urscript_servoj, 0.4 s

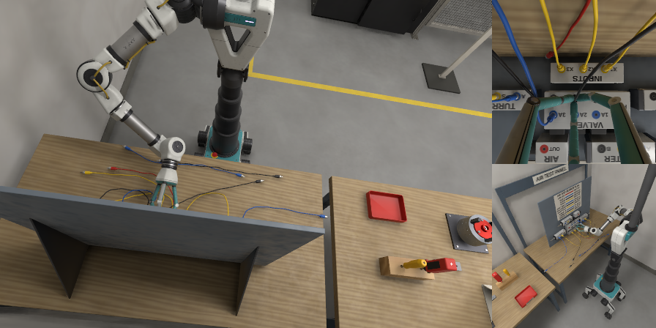R joints 61 46 -117 97 -37 -65 69, 677 -187 919, 97 1 -24, 11 87 48, 4, tips 0 -6 199, 8 5 198, -8 5 197. Torso joints 457. Base. Camera 911 23 1964, -45 7 -89, -10 99 13
servoj([1.0692, 0.7942, -2.0464, 1.6843, -0.6478, -1.1377, 1.2123])
rq_move(250)
set_thumb([0.000, -0.006, 0.199])
set_index([0.008, 0.005, 0.198])
set_middle([-0.008, 0.005, 0.197])
set_torso([0.457])
set_base([0.000, 0.000, 0.0000])

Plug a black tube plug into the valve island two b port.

servoj([1.0808, 0.7865, -2.0358, 1.6675, -0.6312, -1.1142, 1.2048])
rq_move(248)
set_thumb([0.000, 0.007, 0.194])
set_index([-0.010, -0.005, 0.189])
set_middle([0.008, -0.004, 0.190])
